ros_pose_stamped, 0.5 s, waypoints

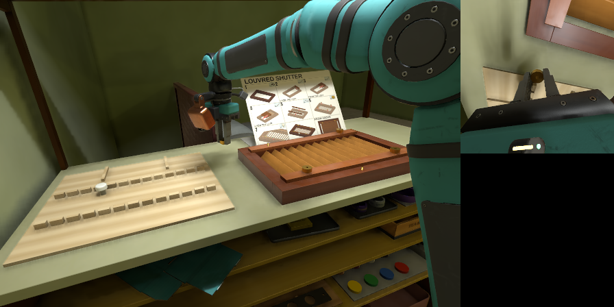R 716 326 96, 0 1 -100, -74 -68 -1, 25. Base. Camera -43 322 346, 93 -2 -37, -4 -100 -7
pose: {position: {x: 0.7162, y: 0.3259, z: 0.0957}, orientation: {x: -0.915, y: 0.402, z: 0.002, w: 0.004}}
gripper: {position: 0.0246}
base: {forward: 0.0000, left: 0.0000, turn_left: 0.000}

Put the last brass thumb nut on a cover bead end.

pose: {position: {x: 0.7439, y: 0.1963, z: 0.0948}, orientation: {x: -0.972, y: 0.236, z: 0.002, w: 0.000}}
gripper: {position: 0.0004}
